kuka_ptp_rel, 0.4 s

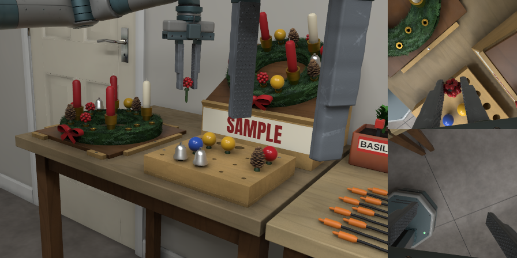R joints -19 125 25 120 -60 76 -140, 456 -393 269, 0 0 -100, 0 -100 0, 128. L joints 91 46 -78 93 -88 102 -42, 642 300 187, 0 -1 -100, 100 1 0, 30. Torso joints 616. Base. Camera 244 -697 358, 38 89 -26, 92 -38 4

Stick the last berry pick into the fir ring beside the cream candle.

R: PTP_REL {A1 0.10, A2 0.05, A3 0.07, A4 -0.11, A5 0.15, A6 0.15, A7 -0.07}
L: PTP_REL {A1 2.10, A2 6.86, A3 -0.32, A4 -5.33, A5 -0.37, A6 2.00, A7 -9.13}
L: GRIP(0.0)
SET_torso({t1 -1.5})
